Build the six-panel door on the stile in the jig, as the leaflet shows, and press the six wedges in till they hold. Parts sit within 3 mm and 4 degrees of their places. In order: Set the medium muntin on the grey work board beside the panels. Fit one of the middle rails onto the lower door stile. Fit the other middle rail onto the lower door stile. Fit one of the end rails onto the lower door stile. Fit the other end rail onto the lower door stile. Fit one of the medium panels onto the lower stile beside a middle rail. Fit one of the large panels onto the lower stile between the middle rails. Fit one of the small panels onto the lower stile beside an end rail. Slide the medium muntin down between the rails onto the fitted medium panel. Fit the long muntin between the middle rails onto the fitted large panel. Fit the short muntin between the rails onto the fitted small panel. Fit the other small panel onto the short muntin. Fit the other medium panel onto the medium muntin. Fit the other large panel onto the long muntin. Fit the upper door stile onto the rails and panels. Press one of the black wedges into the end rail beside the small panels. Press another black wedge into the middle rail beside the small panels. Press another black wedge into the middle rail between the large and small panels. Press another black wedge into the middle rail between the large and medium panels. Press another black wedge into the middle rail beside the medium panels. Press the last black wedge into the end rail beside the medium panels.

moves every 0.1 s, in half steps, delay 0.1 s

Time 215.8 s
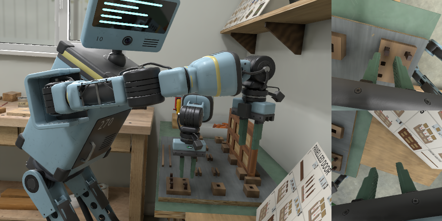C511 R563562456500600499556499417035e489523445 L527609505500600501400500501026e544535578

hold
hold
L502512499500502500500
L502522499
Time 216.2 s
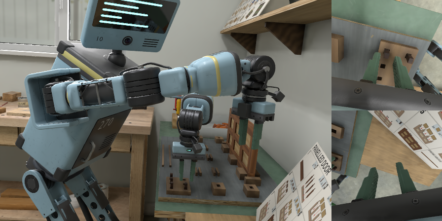C511 R563562456500600499556499417035e489523445 L527611505500600501400500501026e544537578

L500524500
L500522500500500500474
L500514500
L500506500
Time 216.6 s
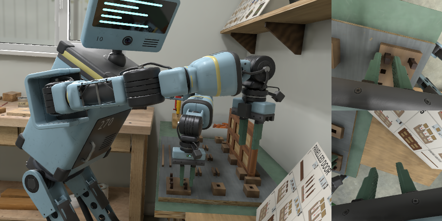C511 R563562456500600499556499417035e489523445 L527616505500600501400500501015e544540577

hold
hold
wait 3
L500498500
L500484500
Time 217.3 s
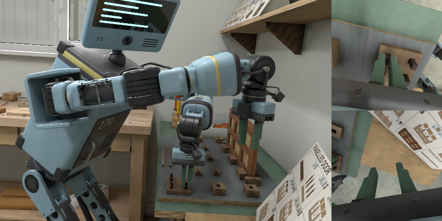C511 R563562456500600499556499417035e489523445 L527616505500600501400500501009e544540577

L501464502
L506448511
L515444522
L530448546
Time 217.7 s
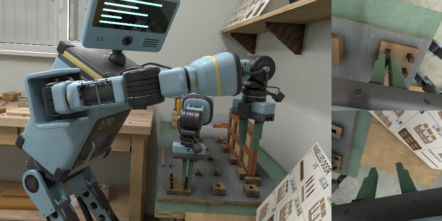C511 R563562456500600499556499417035e489523445 L528609506500600501400500501009e544536579

L543458569
L551460577e515470586
L551462579
L551462579
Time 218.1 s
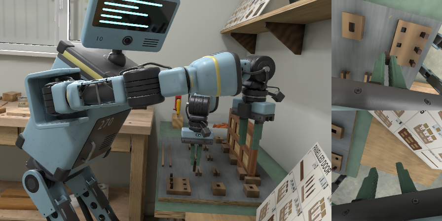C511 R564562456500600499556499417035e489522445 L536599519500600500400500501009e548530594

L550464582
L552460581
L552462581
L552460581
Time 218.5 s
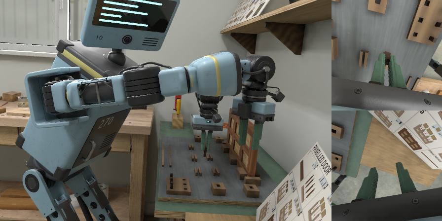C511 R564562456500600499556499417035e489522445 L548590537500600500400500501009e549526613

L552460581e483482573
L550462582
L550460582
L552458581
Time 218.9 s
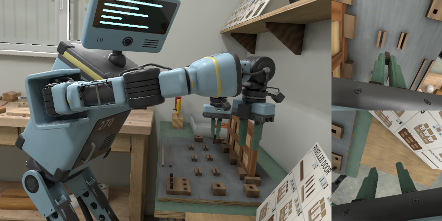C511 R563563456500600499556499417035e489523445 L559582555499600500400499501009e545524630

L552464581
L551462579e478494549
L551462579e478490543
L552462581e478492538
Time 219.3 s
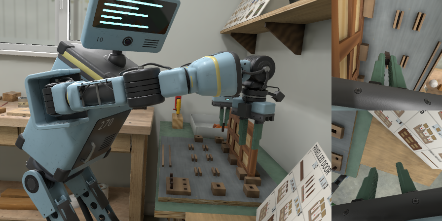C511 R564562456500600499556499417035e489523445 L570573573499600500400499501009e540523643

L550464582
L550460582
L551460579
L551462579
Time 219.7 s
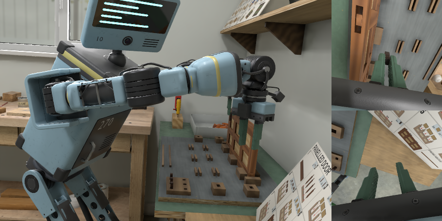C511 R564562456500600499556499417035e489523445 L582564591499600500400499501009e536522651

L549464578
L542474565
L532488552
L520508531e497496503
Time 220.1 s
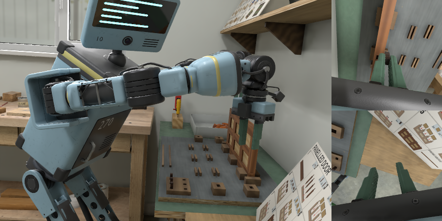C511 R564562456500600499556499417035e489523445 L592557607499600500400499501009e534521653

L510522515
L504516505
hold
hold
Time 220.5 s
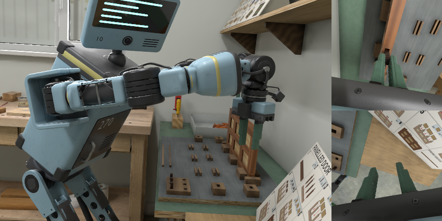C511 R563562456500600499556499417035e489523445 L595560612499600500400499501009e534522654

hold
L500508500
L499516498
L499522498
L500522500
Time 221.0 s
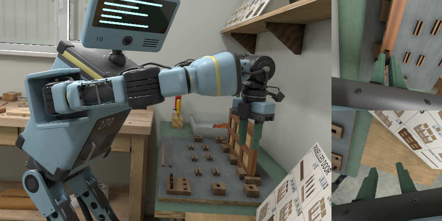C511 R563562456500600499556499417035e489523445 L595561611499600501400499501009e534522654

L500524500
L500524500
L500522500
L500524500
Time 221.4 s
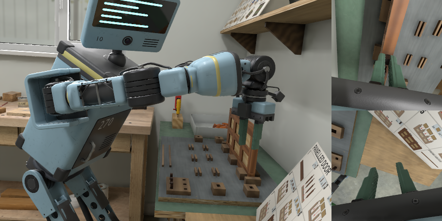C511 R563562456500600499556499417035e489523445 L595566611500600501400500501009e534524655

L500526500
hold
hold
hold
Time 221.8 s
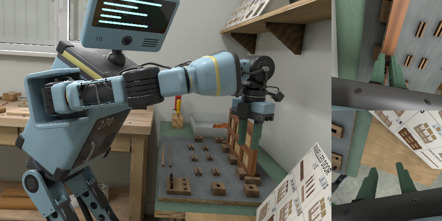C511 R563562456500600499556499417035e489523445 L595567611500600500400500501009e534525656

L500508500
L500498500
L500496500
hold
hold
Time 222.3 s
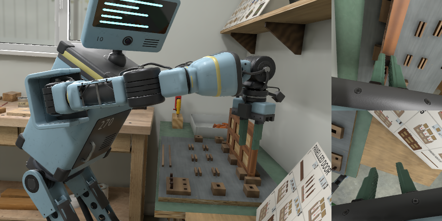C511 R564562456500600499556499417035e489523445 L595567611499600500400499501009e534525655

L500496500
hold
hold
L500502500
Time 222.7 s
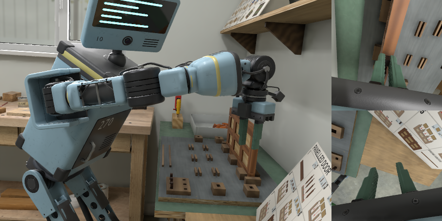C511 R564562456500600499556499417035e489523445 L595566611499600500400499501009e534525655

L500506500500500500517
hold
hold
hold
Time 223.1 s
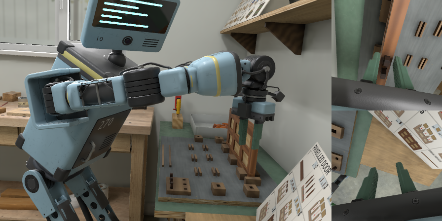C511 R564562456500600499556499417035e489523445 L595567611499600500400499501026e534525655

L500496500
L500480500
L497466497
L489464489
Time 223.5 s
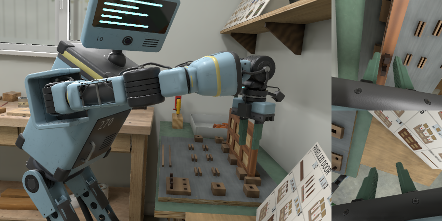C511 R564562456500600499556499417035e489523445 L595564611499600500400499501026e534524655

L479474478
L463498458
L449522444
L439534435e499502503
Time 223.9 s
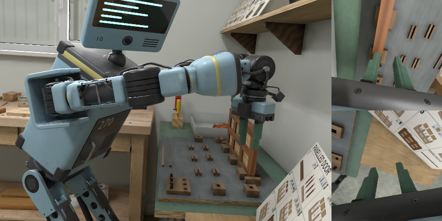C511 R563562456500600499556499417035e489523445 L589561604500600501400500501026e534523655

L435538429e503502497
L432538427e507502491
L432538427
L434538427
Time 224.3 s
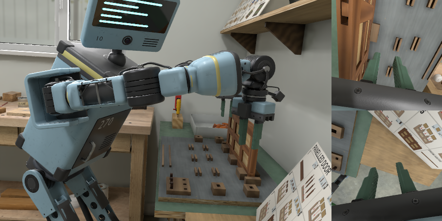C511 R563562456500600499556499417035e489522445 L574569589500600501400500501026e534523654

L434538427
L434538427
L432538427e521496460
L433538429
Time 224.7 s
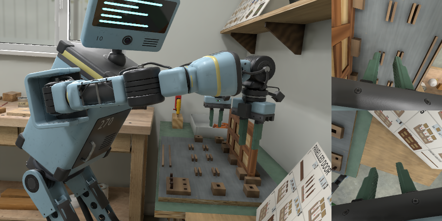C511 R564562456500600499556499417035e489522445 L559578573500600501400500501026e538524648

L432536427
L434536427
L434538427
L435538429e522500421
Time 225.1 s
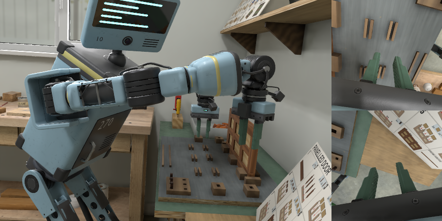C511 R564562456500600499556499417035e489523445 L544586557500600501400500501026e544524635

L432538427
L432536427
L434538427
L435538429
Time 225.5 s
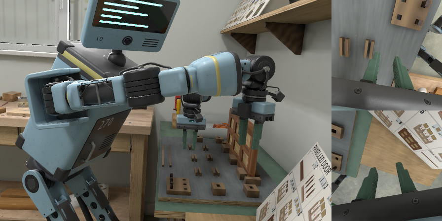C511 R563562456500600499556499417035e489523445 L529594541500600501400500501026e548526617

L435538430
L446542441
L460548457e492520434
L478548476e497524463
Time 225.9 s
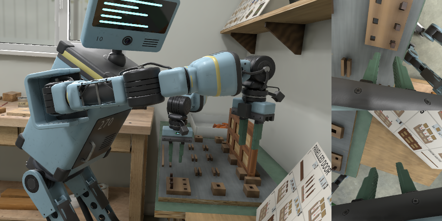C511 R563562456500600499556499417035e489523445 L516604527500600501400500501026e548531596

L493540492e498524484
L498524501
hold
hold
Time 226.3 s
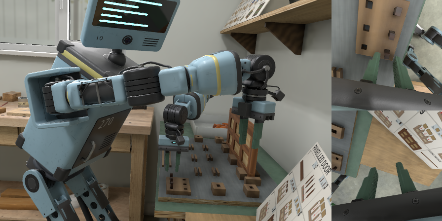C511 R564562456500600499556499417035e489522445 L514611525500600501400500501026e548534591

hold
L502510499
L502520499
L500524500
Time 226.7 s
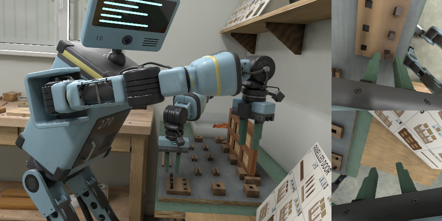C511 R563562456500600499556499417035e489522445 L515612525500600501400500501026e548535591

L500520500500500500474
L500514500
hold
L500504500
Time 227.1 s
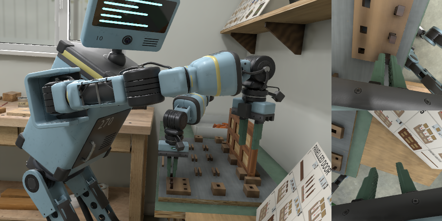C511 R563562456500600499556499417035e489522445 L514616525500600501400500501009e548538591

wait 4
L500500500
L500486500
L503466501
L508450505
L520442514
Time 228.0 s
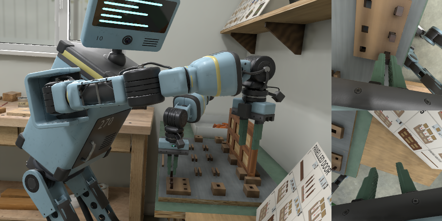C511 R564562456500600499556499417035e489522445 L515612525500600501400500501009e548536591

L541444529
L562448541
L572452548e501472570
L572454548e498470569
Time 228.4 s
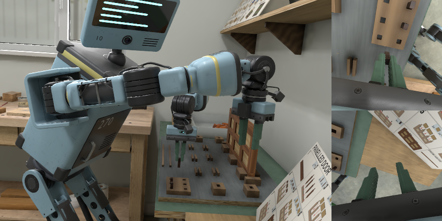C511 R563562456500600499556499417035e489522445 L523600531500600500400500501009e549530602

L574452549
L574452549
L574454549
L574454549
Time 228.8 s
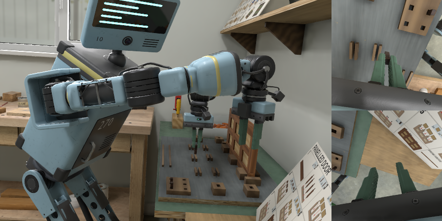C511 R563562456500600499556499417035e489523445 L540590542499600500400499501009e548525618

L574452549
L572452550
L572454550
L574454549e487482528
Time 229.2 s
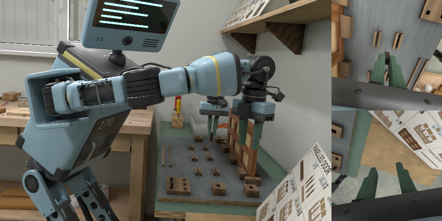C511 R563562456500600499556499417035e489523445 L556579552499600500400499501009e545523629

L574454549
L572454548
L572454550
L574452549
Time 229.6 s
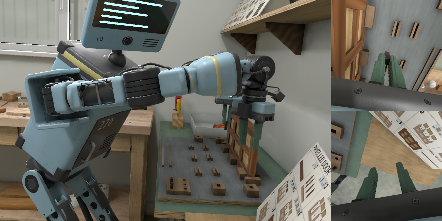C511 R563562456500600499556499417035e489523445 L572569563499600500400499501009e543520634

L572454548
L568458545
L557470538
L545484528
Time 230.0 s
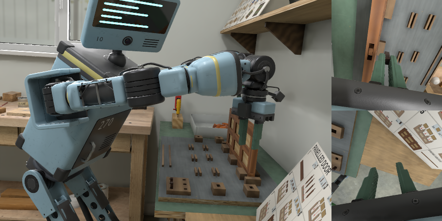C511 R563562456500600499556499417035e489523445 L588559574499600500400499501009e543518634

L529506519
L514522510
L505518502
L500506500
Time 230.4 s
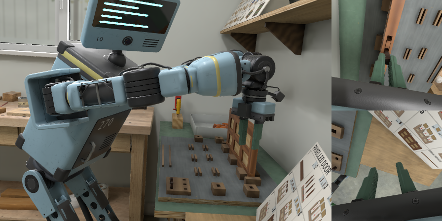C511 R564562456500600499556499417035e489523445 L595559578499600501400499501009e543519633

hold
hold
L500508500
L500516500
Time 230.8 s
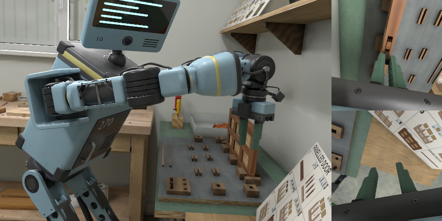C511 R563562456500600499556499417035e489523445 L595560578499600501400499501009e543519633

L500520500
L500522500
L500524500
L500524500e500504504
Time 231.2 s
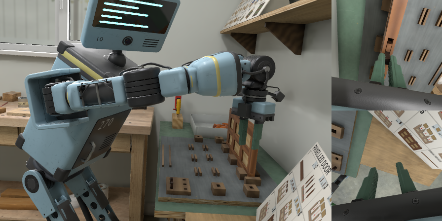C511 R564562456500600499556499417035e489523445 L595564578499600501400499501009e543521634

L500522500e500504504
L500524500e500506504
hold
hold
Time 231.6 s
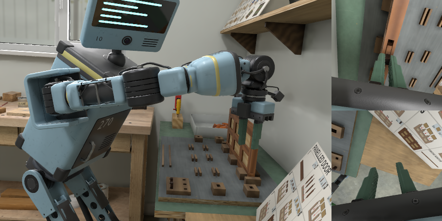C511 R563562456500600499556499417035e489523445 L595566578500600500400500501009e543521635

L501522502
hold
L500518500
L500506500
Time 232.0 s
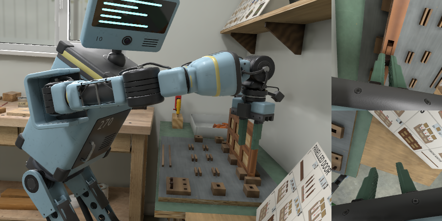C511 R563562456500600499556499417035e489523445 L595567578500600500400500501009e543521635

L500496500
L500494500
L500492500
hold
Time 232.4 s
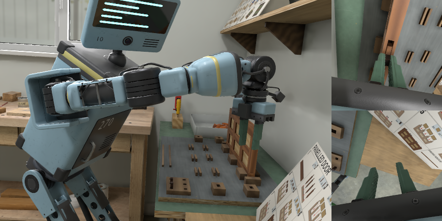C511 R564562456500600499556499417035e489523445 L595567578499600500400499501009e543521634

hold
hold
L500502500
L500504500500500500517
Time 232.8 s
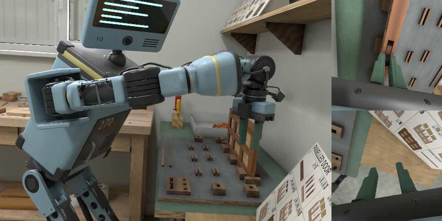C511 R564562456500600499556499417035e489523445 L595566578499600500400499501009e543521634

L500504500
hold
hold
L500498500
L500482500
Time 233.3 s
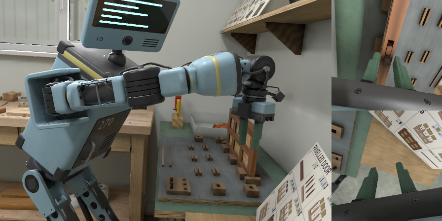C511 R564562456500600499556499417035e489523445 L595567578499600500400499501026e543521634

L497462499
L489452493
L478454482
L463480469
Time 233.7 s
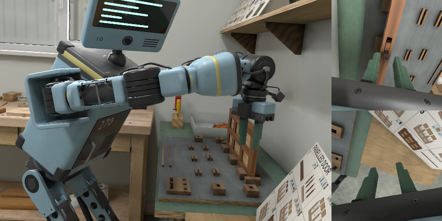C511 R564562456500600499556499417035e489523445 L594560578499600500400499501026e543518634

L445512457
L433534448
L429542443
L426546440500500500500e506504487
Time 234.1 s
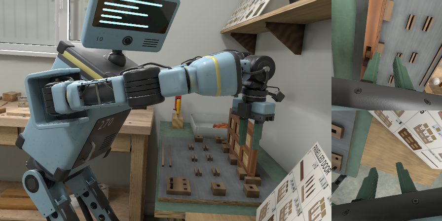C511 R563562456500600499556499417035e489523445 L583560569500600500400500501026e543518633

L425546438e507500478
L426546440
L425548443
L426546440
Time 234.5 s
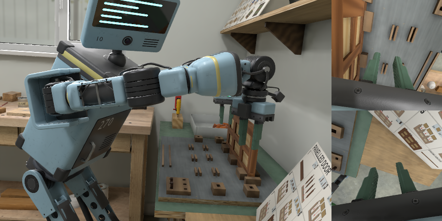C511 R563562456500600499556499417035e489523445 L566571556500600501400500501026e544519629

L426546440
L426546440
L427546442e509504443
L427546442
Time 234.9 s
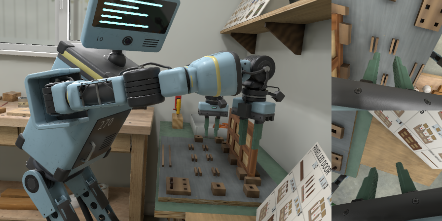C511 R563562456500600499556499417035e489523445 L550581543500600501400500501026e547522619

L426546440
L424546441
L426546440
L426546440
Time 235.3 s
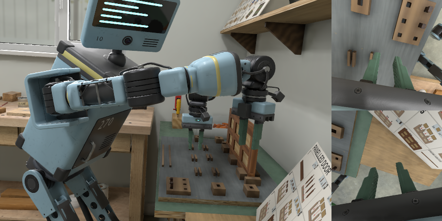C511 R564562456500600499556499417035e489523445 L533591530500600501400500501026e548524604

L428548444
L439552452
L454556464
L475550479e494524466
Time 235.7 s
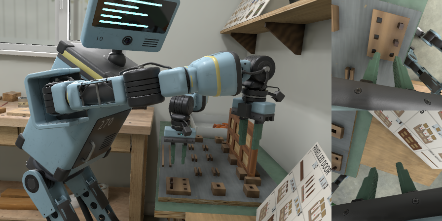C511 R563562456500600499556499417035e489523445 L518602518500600501400500501026e546530587

L491540493e496514484
L500522500e498508494
Le500504500
hold
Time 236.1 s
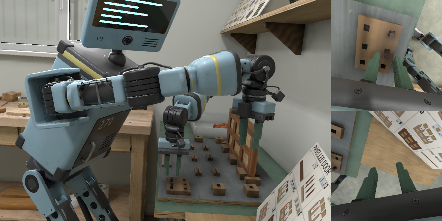C511 R564561456500600499556499417035e489522445 L515610515500600501400500501026e545534582

L500498500
hold
hold
L500512500
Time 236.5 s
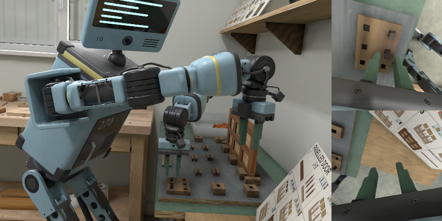C511 R563562456500600499556499417035e489523445 L515611515500600500400500501026e545534582

L500522500
L500524500
L500522500500500500474
L500514500
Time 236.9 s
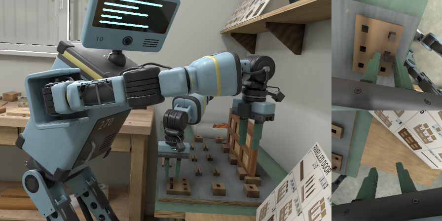C511 R564562456500600499556499417035e489523445 L515614515500600500400500501026e545536582

L500506500
hold
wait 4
L500500500
L500484500
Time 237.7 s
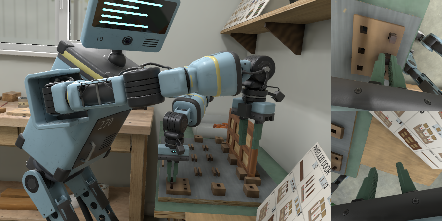C511 R563562456500600499556499417035e489523445 L515616515500600500400500501009e545537582

L500464500
L508448505
L521442516
L544444531
